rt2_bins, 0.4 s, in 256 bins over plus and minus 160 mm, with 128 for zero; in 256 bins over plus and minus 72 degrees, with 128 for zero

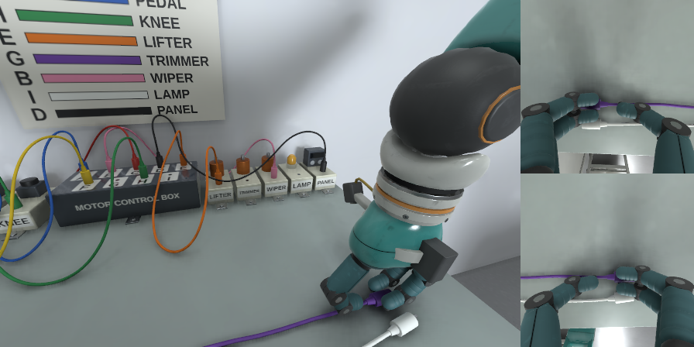R 351 -163 809, 5 1 -100, 15 -99 0, 22, tips 0 -20 130, 12 19 130, -12 19 130. L 266 488 811, 5 1 -100, 13 -99 -1, 22, tips 0 20 129, 12 -19 131, -12 -18 129. Base. Head -7 25. Camera 199 -12 1062, 90 -11 -42, -12 -99 0

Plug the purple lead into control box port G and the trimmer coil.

0 137 129 128 128 128 128 211 128 128 128 128 128 128 128 128 128 138 129 128 128 128 128 210 128 128 128 128 128 128 128 128 128 128 128 128 128 128
